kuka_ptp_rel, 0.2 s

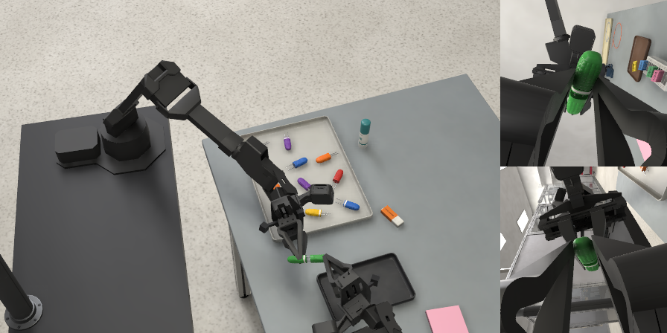R joints 18 36 69 84 93 152, 476 -126 221, -37 93 -9, 23 0 -97, 17. L joints 46 35 76 114 42 -45, 428 -96 211, 11 -99 -1, 23 3 -97, 17. Camera 262 -794 1433, 6 61 -79, 99 -16 -4

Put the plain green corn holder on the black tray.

R: PTP_REL {A1 0.02, A2 0.00, A3 0.13, A4 -0.10, A5 0.35, A6 0.14}
R: GRIP(12.2)
L: PTP_REL {A1 -0.28, A2 1.02, A3 -2.25, A4 -1.67, A5 -0.43, A6 2.39}
L: GRIP(12.3)
